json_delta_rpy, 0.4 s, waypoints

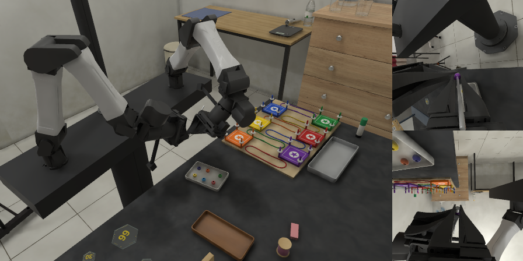R 329 18 105, 14 91 -39, -98 19 11, 8. L 339 40 120, -43 -49 -76, 12 80 -59, 13. Camera 825 -553 694, -49 63 -60, 81 59 -5

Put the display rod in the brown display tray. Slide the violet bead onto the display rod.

{"right": {"position": {"x": -0.8, "y": -1.5, "z": -1.9}, "rotation": {"roll": -0.4, "pitch": 0.5, "yaw": -0.1}, "grip": 0.05}, "left": {"position": {"x": 0.4, "y": 4.4, "z": -5.1}, "rotation": {"roll": 1.2, "pitch": -0.4, "yaw": -0.1}, "grip": 0.71}}
